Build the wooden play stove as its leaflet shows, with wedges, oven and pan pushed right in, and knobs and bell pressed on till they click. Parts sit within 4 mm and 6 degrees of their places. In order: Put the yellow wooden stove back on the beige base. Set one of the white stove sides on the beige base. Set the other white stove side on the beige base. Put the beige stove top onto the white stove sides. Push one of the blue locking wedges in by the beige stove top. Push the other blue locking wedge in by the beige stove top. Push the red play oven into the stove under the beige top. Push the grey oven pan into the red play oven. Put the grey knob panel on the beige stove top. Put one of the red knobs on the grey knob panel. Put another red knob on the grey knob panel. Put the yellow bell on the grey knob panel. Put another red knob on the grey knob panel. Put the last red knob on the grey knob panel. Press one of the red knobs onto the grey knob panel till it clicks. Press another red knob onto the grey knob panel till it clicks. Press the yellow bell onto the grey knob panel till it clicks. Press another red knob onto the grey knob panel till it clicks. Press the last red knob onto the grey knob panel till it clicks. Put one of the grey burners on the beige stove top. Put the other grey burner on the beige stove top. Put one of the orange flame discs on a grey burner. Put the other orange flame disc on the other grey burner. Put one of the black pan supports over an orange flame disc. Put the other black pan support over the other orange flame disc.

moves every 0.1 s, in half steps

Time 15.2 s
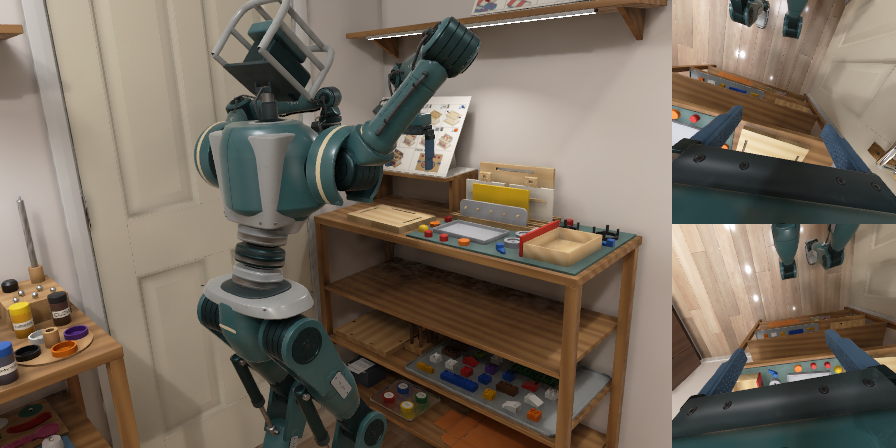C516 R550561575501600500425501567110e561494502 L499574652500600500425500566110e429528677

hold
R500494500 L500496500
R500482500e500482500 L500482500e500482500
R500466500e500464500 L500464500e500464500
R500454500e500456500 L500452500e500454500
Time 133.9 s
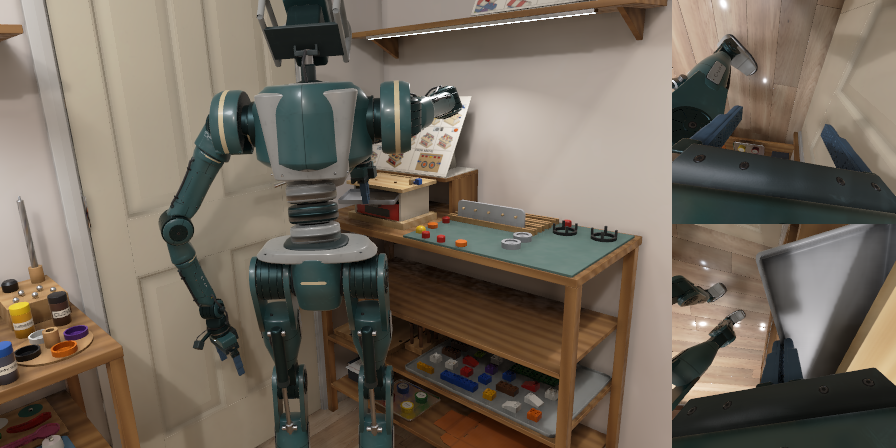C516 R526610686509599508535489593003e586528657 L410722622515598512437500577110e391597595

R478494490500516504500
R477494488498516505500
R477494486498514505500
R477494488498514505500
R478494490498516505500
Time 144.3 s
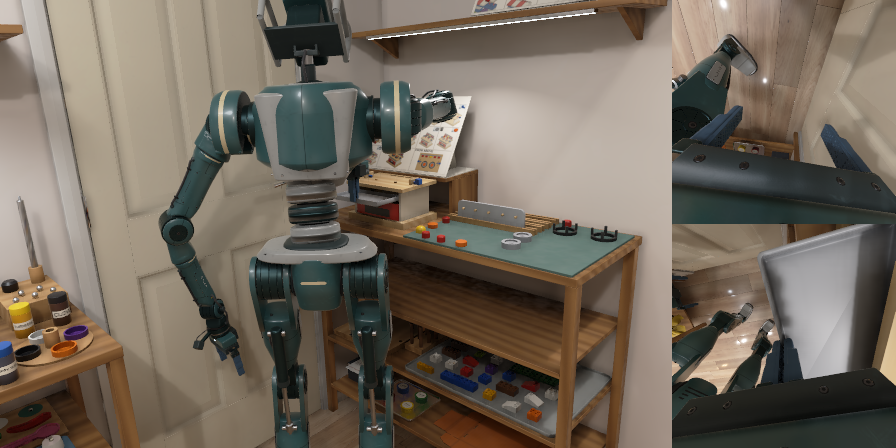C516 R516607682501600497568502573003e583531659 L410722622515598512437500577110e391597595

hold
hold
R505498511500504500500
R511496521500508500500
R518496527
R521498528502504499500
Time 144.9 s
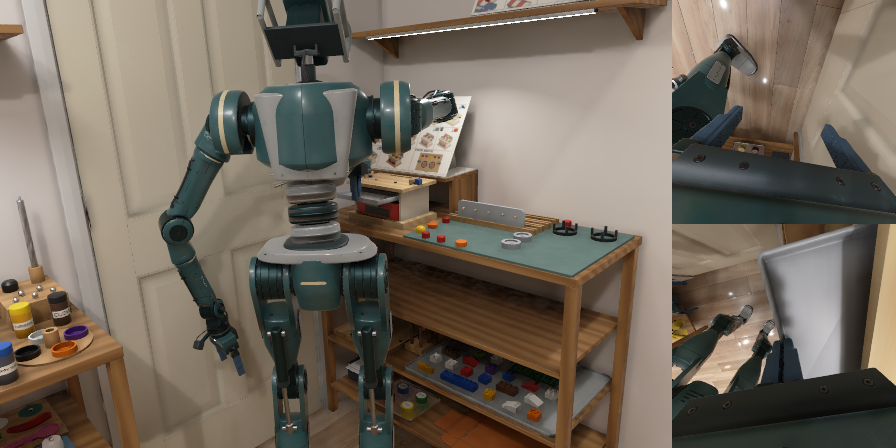C516 R518607686500600496571502571003e584531658 L410722622515598512437500577110e391597595

R526500530502504499500
R530502531
R532504530501500497500
R529504527504500494500
R519506520508500492500
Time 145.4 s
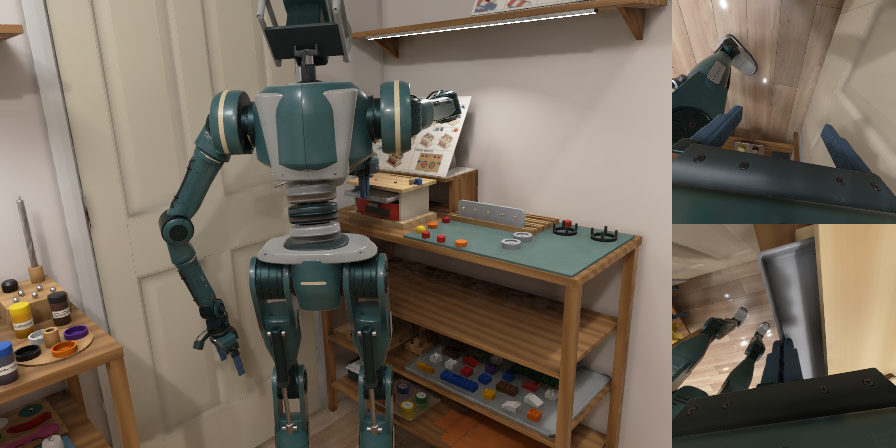C516 R526608693502600498572500569003e586532657 L410722622515598512437500577110e391597595

R512508512510500492500
R508508508510500492500
R508508508510500492500
R507508506508500492500
R506508504507500491500
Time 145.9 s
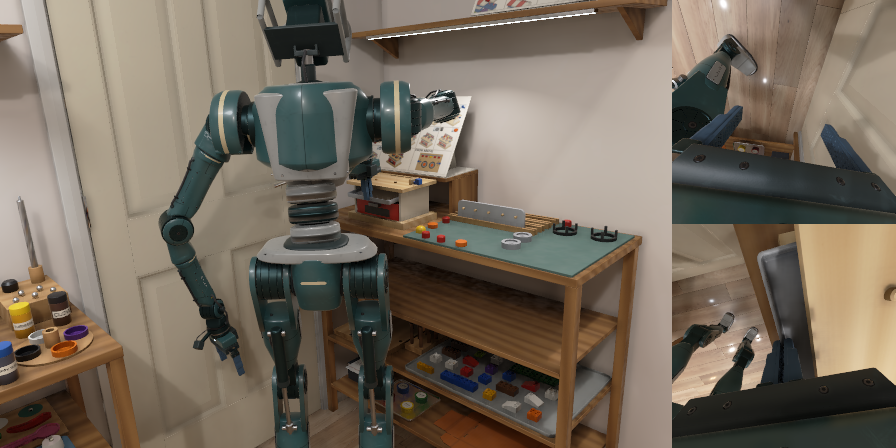C516 R528610696509599505572490569003e585531658 L410722622515598512437500577110e391597595

R503504503
hold
hold
hold
R503502503504500498500
R507504506505500496500
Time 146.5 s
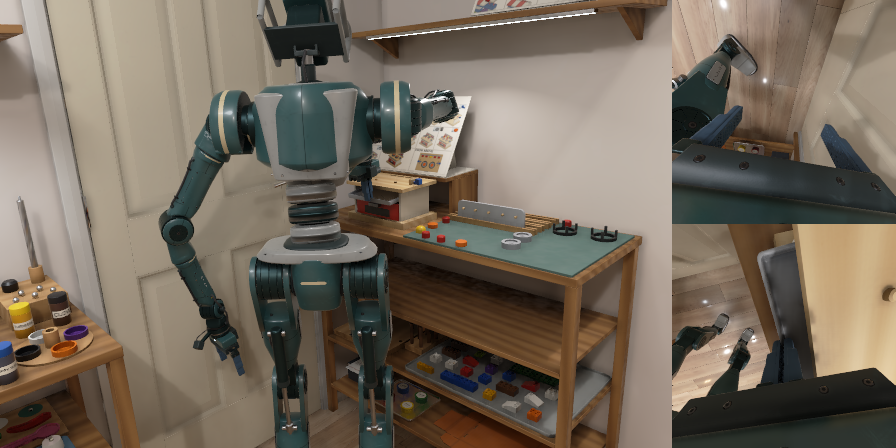C516 R529611697513599508571485569003e584531658 L410722622515598512437500577110e391597595

R508506508506500493500
R508506508506500493500
R510504509507500495500
R511502511506500498500
hold
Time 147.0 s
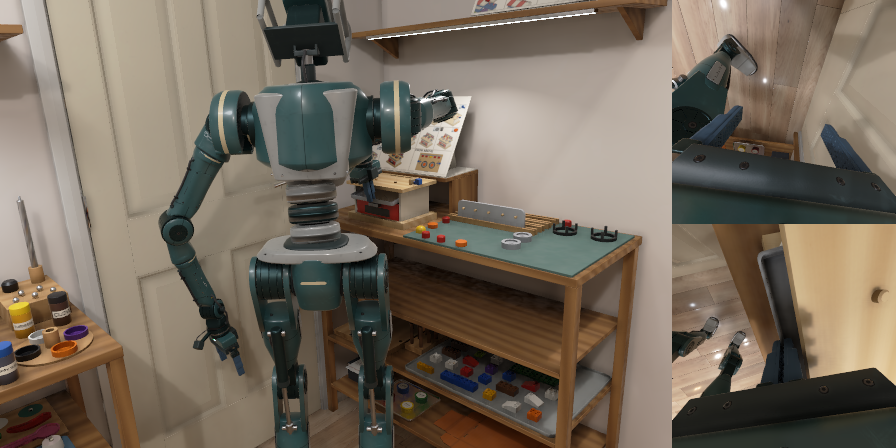C516 R531612699518597513570478568003e583531658 L410722622515598512437500577110e391597595

hold
hold
R500502500500500500510
R500500500500500500509
hold
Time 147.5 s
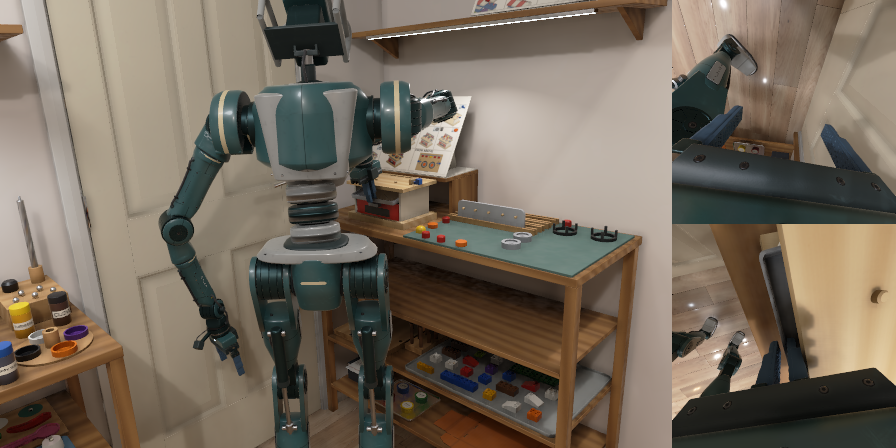C516 R531612699519597513570478567012e583531659 L410722622515598512437500577110e391597595

hold
hold
hold
R500482500
R497466499502500499500
R489462494513500490500e485468506
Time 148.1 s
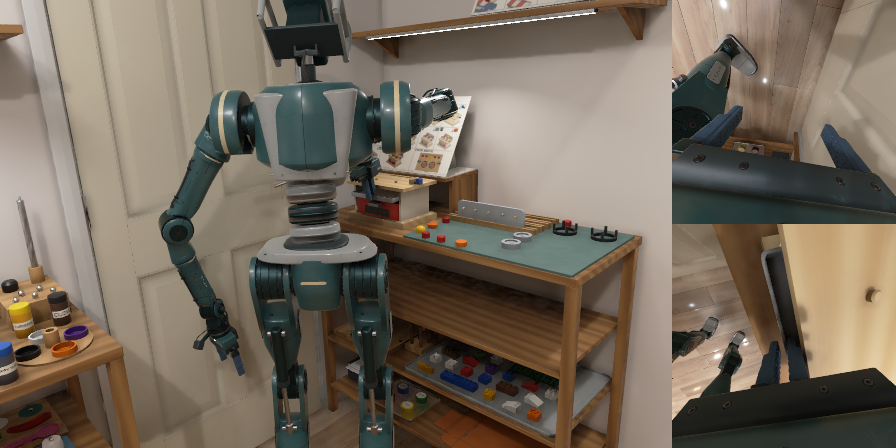C516 R531609698518597513570477567012e583529658 L410722622515598512437500577110e391597595

R483468485524500479500
R475482476531500470500
R477494477535500466500
R486514488537500465500
R497530497535500464500
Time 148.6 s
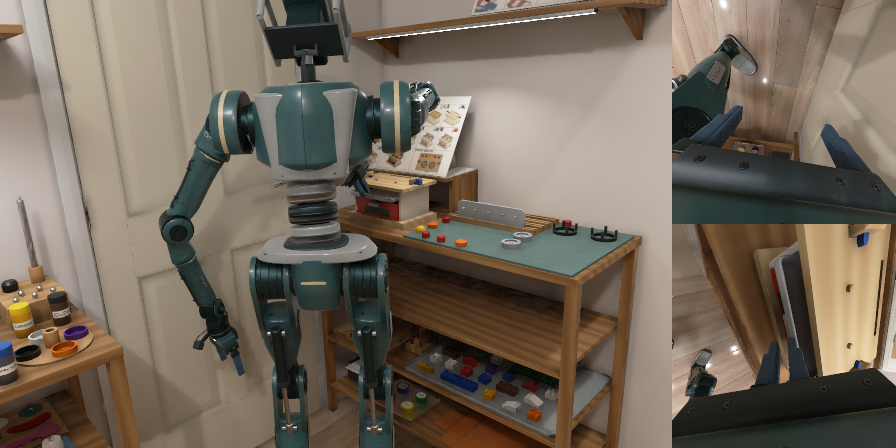C516 R526605694542581540559442556012e568525664 L410722622515598512437500577110e392596595

R503532501528500469500
R503526503522500475500
R503514501513500486500
hold
R500500500
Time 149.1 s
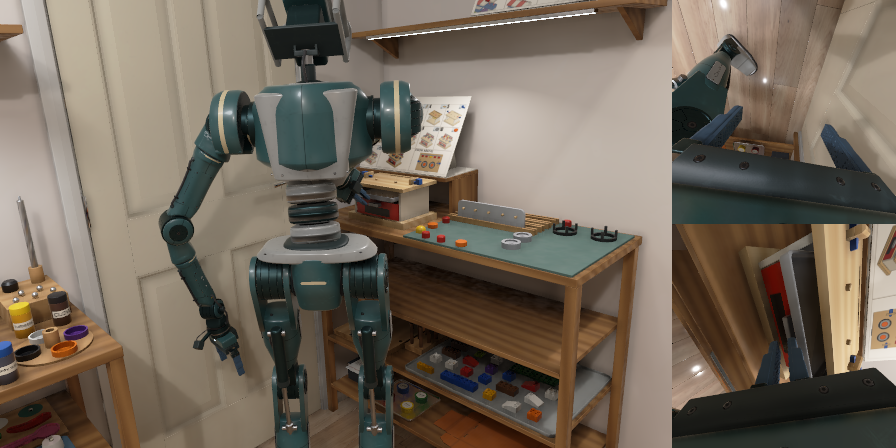C516 R526610695556564553546423544012e556531667 L410722622515598512437500577110e392596595

hold
R501500502500500500488
R504498505
R508498508
R508498508
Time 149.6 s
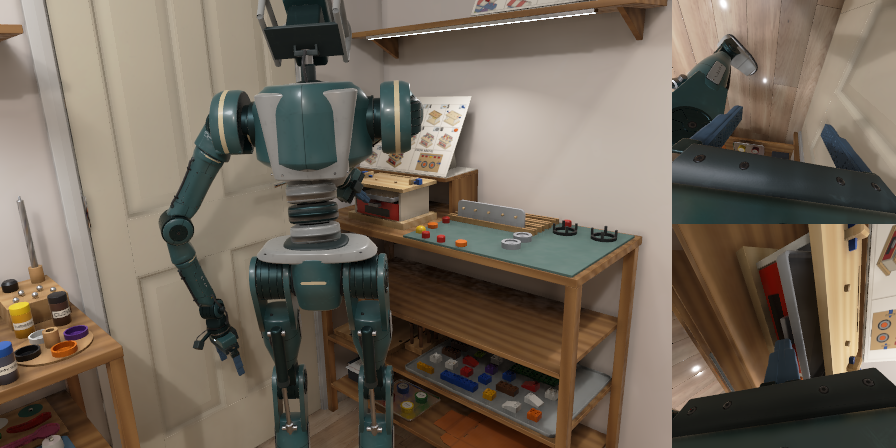C516 R527610696556564553546423544000e557530667 L410722622515598512437500577110e392597595

R506498508
R506496510
R508498510
R508498508
R508500508
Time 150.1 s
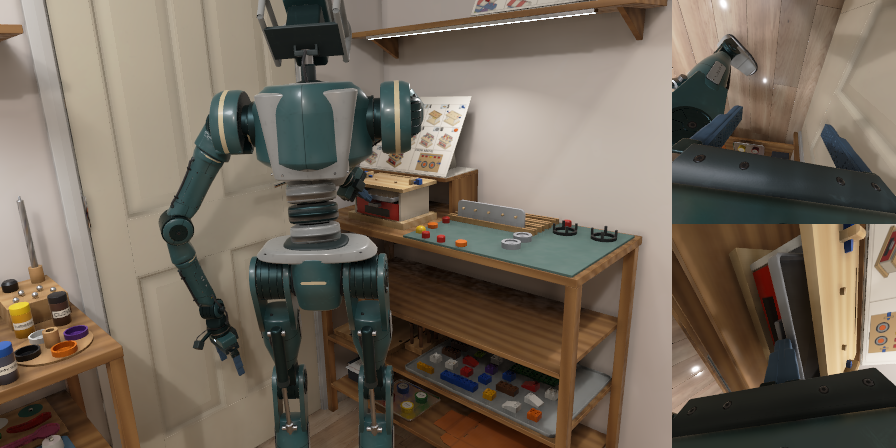C516 R529610698556564553546423544000e558529666 L410722622515598512437500577110e392597595

R508500508
R509500507
R509500507
R508500508
R508500508
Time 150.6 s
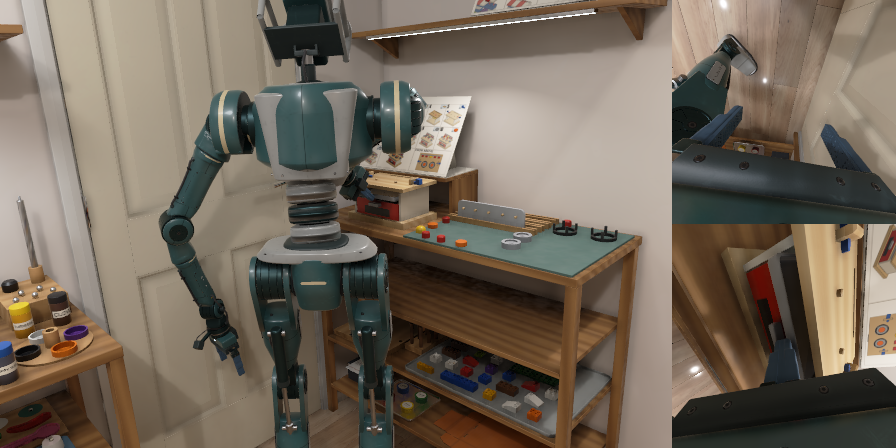C516 R531609700556564553546423544000e560529666 L410722622515598512437500577110e392597595

R508500508
R508502508
R508500508
R508500508
R508500508
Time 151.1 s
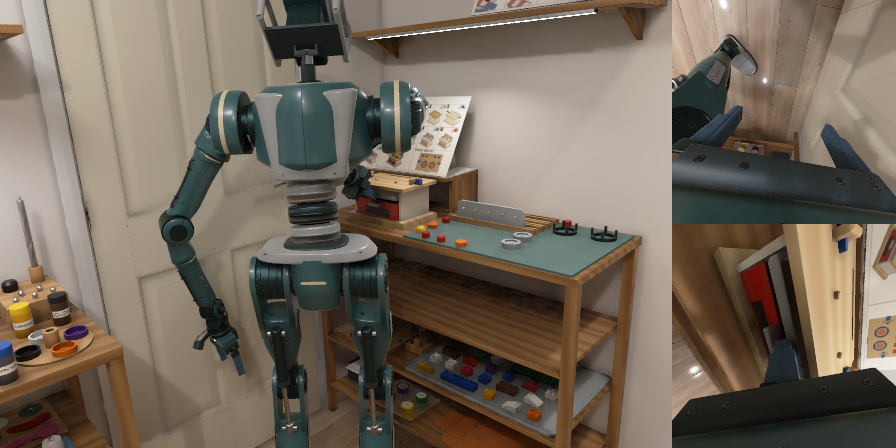C516 R533609702556564553546423544000e562529666 L410722622515598512437500577110e392597595

R508500508
R508500508502500499500
R508500508
R508500508
hold
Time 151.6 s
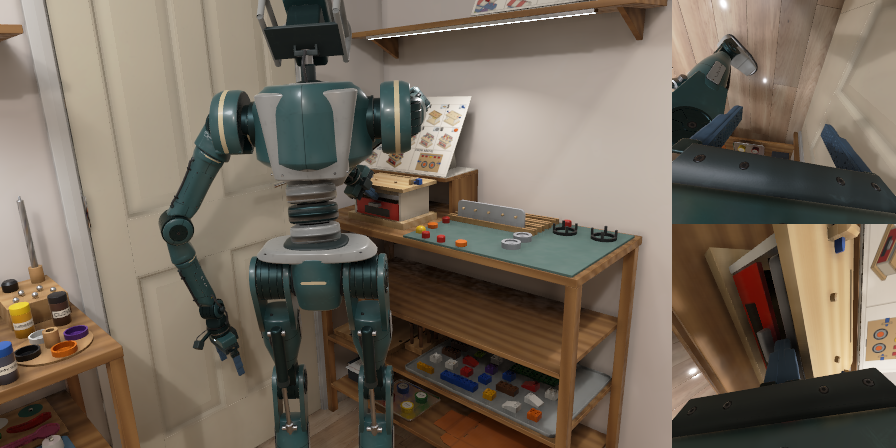C516 R536609704556563553546423544000e563528666 L410722622515598512437500577110e392597595

hold
hold
R485494485
R469488467
R459484459498500501500
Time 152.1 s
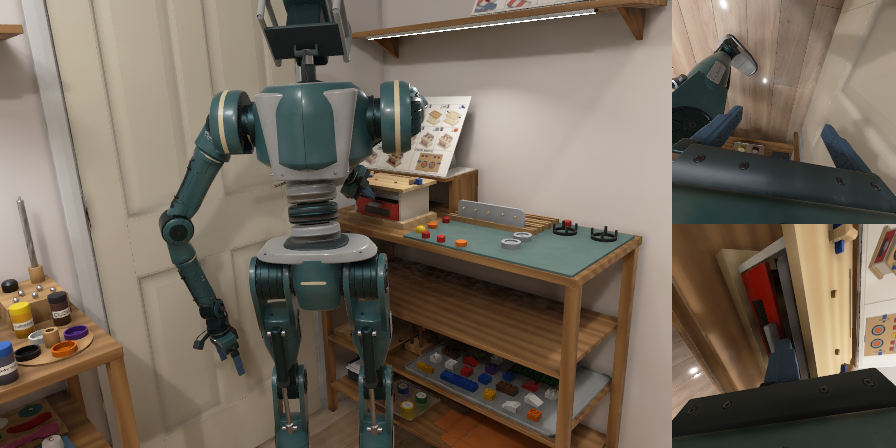C516 R531608699556564553546423544000e561528666 L410722622515598512437500577110e392597595

R464480456496500502500
R484470457492500508500
R506462458486500513500
R542452465478502520500
R568446471474502526500
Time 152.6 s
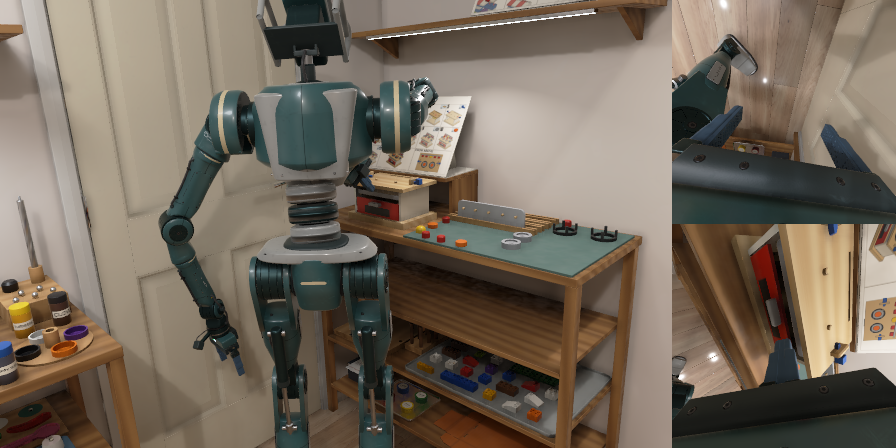C516 R533598689548576544555435553000e569522664 L410722622515598512437500577110e392597595

R587446479473500529500e647450425
R595448484471500529500e642460405
R601452488472500527500e633476392
R606458488476500525500e613496387
R609468491481500521500e594508389
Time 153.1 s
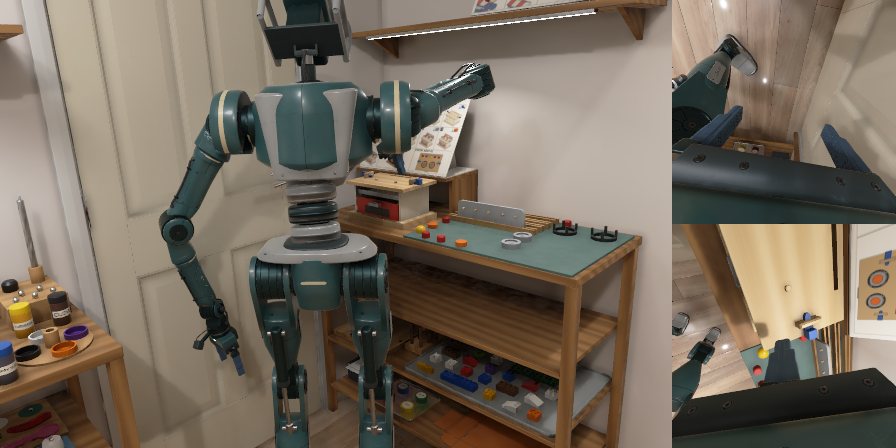C516 R560585685526594523568466565000e605514638 L410722622515598512437500577110e392596595

R615478491485500517500e576518392
R618492492490500513500e558524402
R617504494493500509500
R617516494496498510500
R614526493497498514500
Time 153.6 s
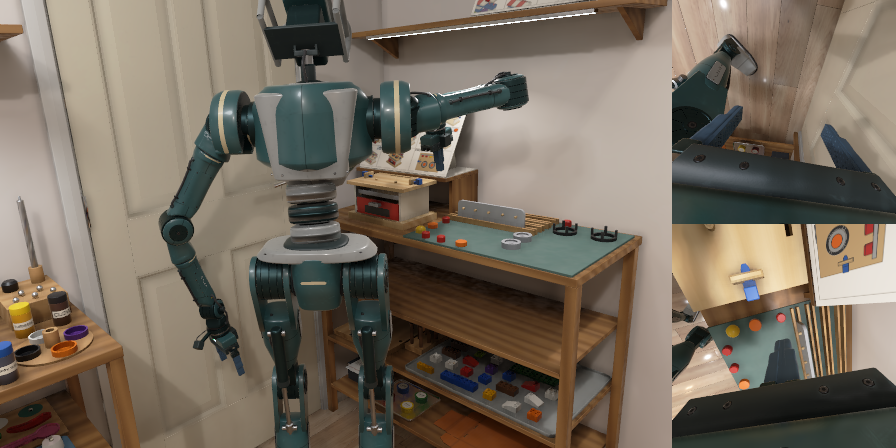C516 R591586682513598516571480567000e621521612 L410722622515598512437500577110e391596595

R610538493499498522500
R602550494498498527500
R589564495501498528500
R572570500503498527500
R543568504501498519500
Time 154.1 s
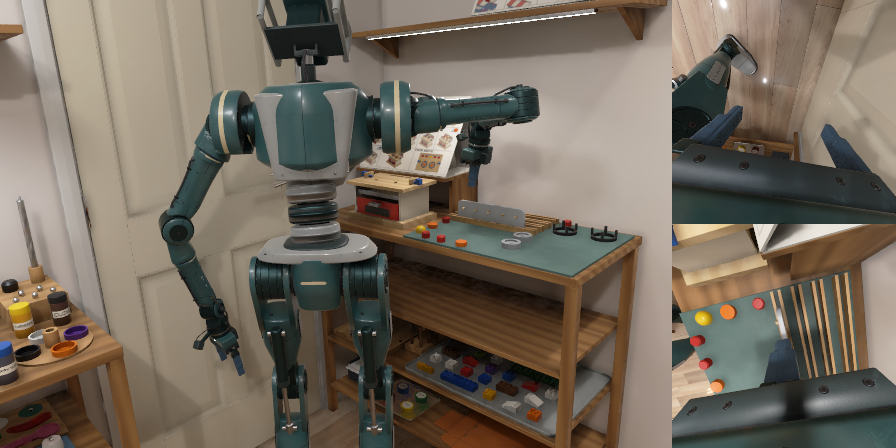C516 R615602681489598515573498568000e624529600 L410722622515598512437500577110e391597595

R516558506499498509500
R502534506
R499512503
hold
hold
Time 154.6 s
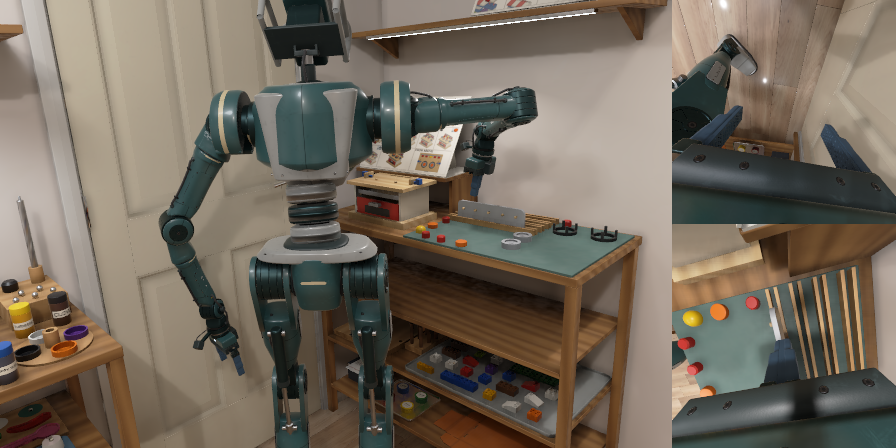C516 R615608681487598515572500569000e624530602 L410722622515598512437500577110e392596595

hold
hold
R496516495500500500530
R492532492
R491540495e496502510
R493540499e495500515
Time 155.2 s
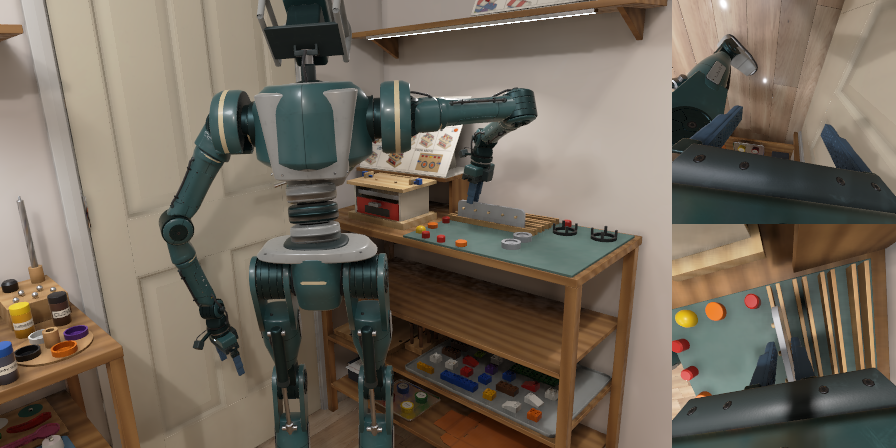C516 R614614680487598514572500569021e624530603 L410722622515598512437500577110e392596595

R494536502e498502516
R494530502e497506514
R499516503e499506507
R501506502
hold
hold
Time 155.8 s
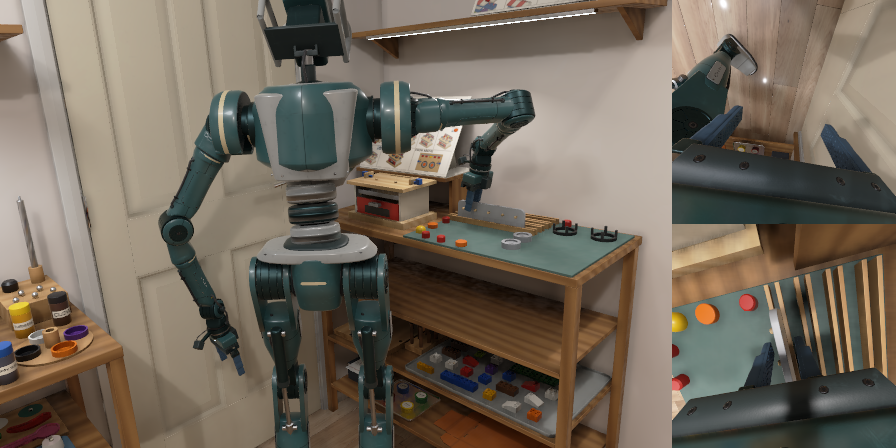C516 R613620681487598515572499569030e623531606 L410722622515598512437500577110e391597595

R500500500500500500470
hold
hold
hold
hold
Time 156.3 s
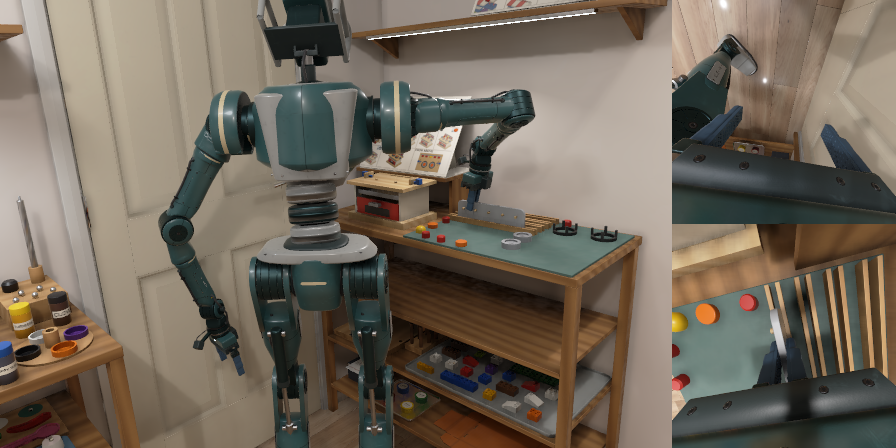C516 R613620681487598515572500569009e623531606 L410722622515598512437500577110e391597595

hold
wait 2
R500476500
R498450501
R486428502498500496500
R468416502495500493500
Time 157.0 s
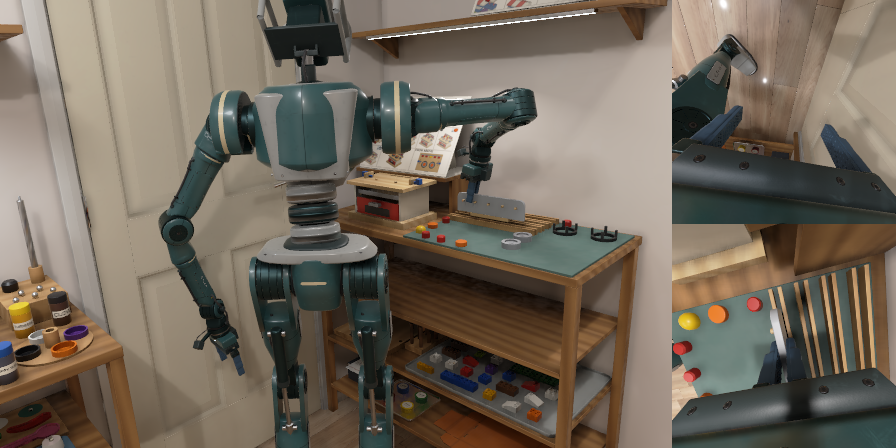C516 R612611681487598514572499569009e624530603 L410722622515598512437500577110e391597595

R445412508491500489500
R426410514490500487500
R422410531492500486500e485462556
R430416545494500490500e476454571
R435434562
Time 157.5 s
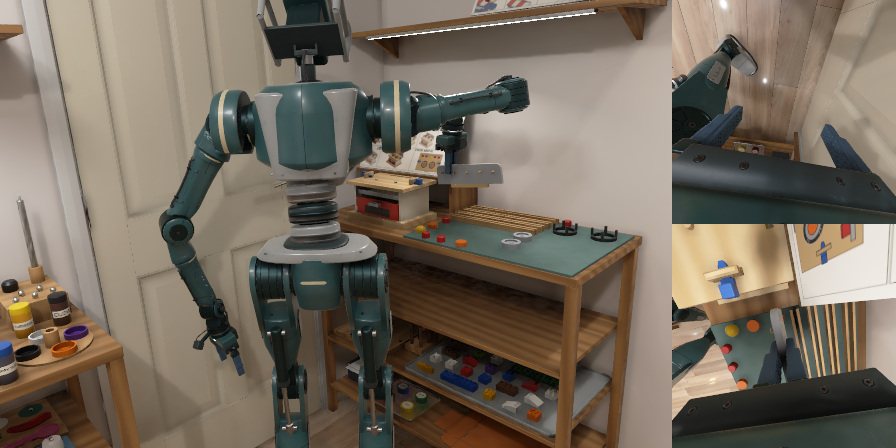C516 R596589686497600509572496569009e621522613 L410722622515598512437500578110e392596595

R438452574498500501500
R429468584502500506500
R418478593505500507500
R414488595505500507500
R410494596505500507500
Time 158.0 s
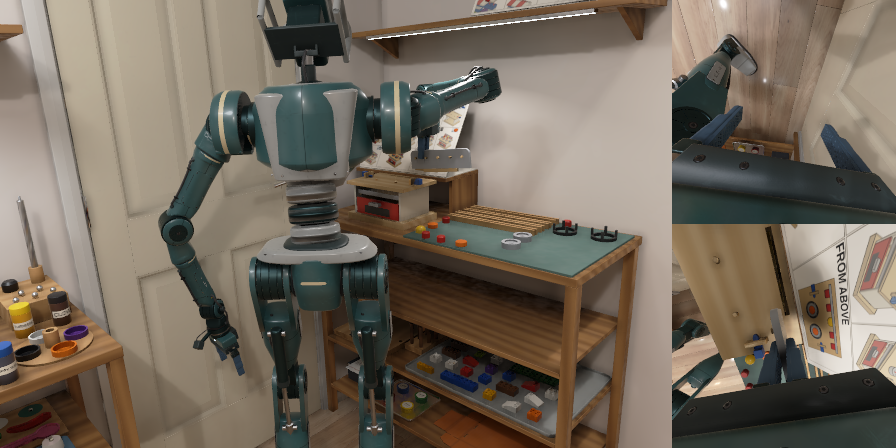C516 R577579708495599509573497568009e607516637 L410722622515598512437500577110e391597595

R411498594506500508500
R413502593506500508500
R416506594506500508500
R425512586505500507500
R450524562506500504500
